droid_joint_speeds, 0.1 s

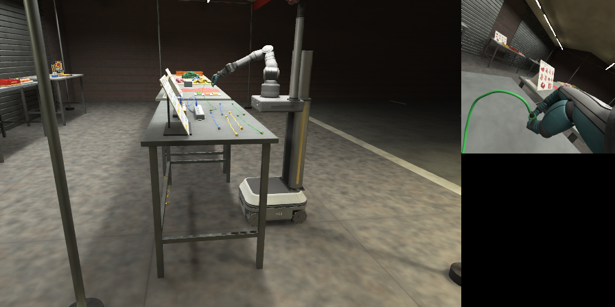R joints 107 53 77 118 -131 45 115, 439 -365 995, 38 -18 -91, 37 -87 33, 2, tips 12 29 104, 13 49 105, 6 38 53. Torso joints 577. Base. Camera 681 2098 1203, -15 -94 -31, -99 15 2

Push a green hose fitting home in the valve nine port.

[-0.95, 0.31, -0.01, -0.34, 0.06, 0.78, 0.88, 0.99, 0.000, 0.000, 0.000, 0.000, 0.000, 0.000, 0.000, 0.000, 0.000, 0.000, 0.000, 0.000, 0.00]
